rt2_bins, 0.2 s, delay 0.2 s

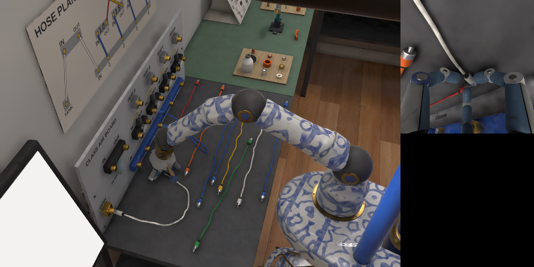R 673 108 810, 26 -12 -96, 84 51 17, 27, tips 0 -22 132, 18 11 132, -19 11 132. Base. Camera 30 853 2029, 37 -58 -72, -85 -52 -1

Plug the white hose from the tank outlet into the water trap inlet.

0 128 128 124 128 128 128 207 128 128 128 128 128 128 128 128 128 128 128 128
